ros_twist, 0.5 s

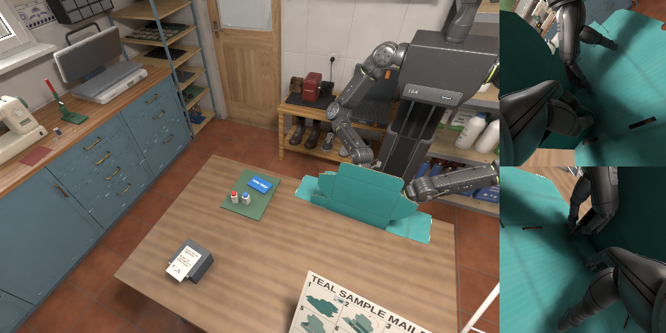R 451 -104 868, -6 -3 -100, 88 47 -7, 81, tips 13 -10 103, 18 89 104, 3 92 105, -11 90 102, -24 88 86. L 493 -4 881, 9 2 -100, -32 95 -1, 0, tips 16 -36 103, 14 -46 104, 3 -45 104, -10 -44 101, -23 -44 91. Base. Camera 1258 -70 1832, -55 -43 -71, -53 84 -9

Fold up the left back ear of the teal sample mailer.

right_twist: {linear: {x: 0.000, y: 0.001, z: 0.000}, angular: {x: 0.00, y: 0.00, z: 0.00}}
right_gripper: {position: 0.081}
right_thumb: {thumb_x: 0.000, thumb_y: 0.000, thumb_z: 0.000}
right_index: {index_x: 0.000, index_y: 0.000, index_z: 0.000}
right_middle: {middle_x: 0.003, middle_y: -0.002, middle_z: 0.000}
right_ring: {ring_x: 0.000, ring_y: 0.000, ring_z: 0.000}
right_little: {little_x: 0.000, little_y: 0.000, little_z: 0.000}
left_twist: {linear: {x: 0.006, y: -0.010, z: -0.024}, angular: {x: 0.01, y: -0.02, z: 0.24}}
left_gripper: {position: 0.000}
left_thumb: {thumb_x: -0.003, thumb_y: 0.002, thumb_z: 0.001}
left_index: {index_x: 0.000, index_y: -0.007, index_z: 0.005}
left_middle: {middle_x: 0.000, middle_y: 0.000, middle_z: 0.000}
left_ring: {ring_x: 0.000, ring_y: 0.000, ring_z: 0.000}
left_little: {little_x: 0.000, little_y: 0.000, little_z: 0.000}
cmd_vel: {linear: {x: 0.000, y: 0.000}, angular: {z: 0.000}}
